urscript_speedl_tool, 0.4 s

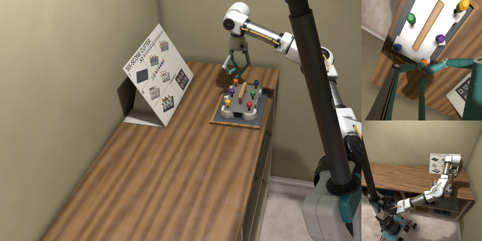R 173 981 1630, -1 100 1, -96 -1 26, 11, tips 0 4 197, 14 8 146, -13 8 146. Base. Camera 1074, -4 59 81, 100 7 0

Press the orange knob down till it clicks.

speedl(in_tool([0.000, -0.046, -0.068, 0.00, 0.00, 0.00]), a=5)
rq_move(239)
set_thumb([0.000, -0.007, 0.005])
set_index([0.000, 0.000, 0.000])
set_middle([0.000, 0.000, 0.000])
set_base([-0.001, 0.000, 0.002])
